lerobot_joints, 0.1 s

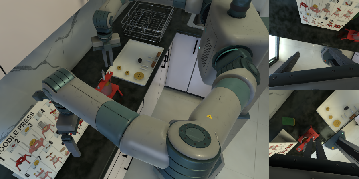R joints 89 22 -86 102 -90 94 -29, 574 -46 1127, -1 -1 -100, -95 -32 1, 14. L joints 125 55 -122 96 -72 86 -145, 600 414 1229, 0 0 -100, 0 -100 0, 128. Torso joints 850. Camera 397 749 1891, 3 -64 -77, -100 -6 0
{"right_j1.pos": 89.4, "right_j2.pos": 22.4, "right_j3.pos": -85.6, "right_j4.pos": 102.2, "right_j5.pos": -89.5, "right_j6.pos": 94.5, "right_j7.pos": -28.6, "right_grip.pos": 11, "left_j1.pos": 124.7, "left_j2.pos": 55.4, "left_j3.pos": -121.6, "left_j4.pos": 95.9, "left_j5.pos": -71.5, "left_j6.pos": 86.2, "left_j7.pos": -145.4, "left_grip.pos": 100, "t1.pos": 850.1}

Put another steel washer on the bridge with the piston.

{"right_j1.pos": 88.3, "right_j2.pos": 21.6, "right_j3.pos": -86.3, "right_j4.pos": 101.6, "right_j5.pos": -91.1, "right_j6.pos": 93.5, "right_j7.pos": -29.2, "right_grip.pos": 9, "left_j1.pos": 124.8, "left_j2.pos": 55.3, "left_j3.pos": -121.6, "left_j4.pos": 95.9, "left_j5.pos": -71.5, "left_j6.pos": 86.2, "left_j7.pos": -145.4, "left_grip.pos": 100, "t1.pos": 850.1}
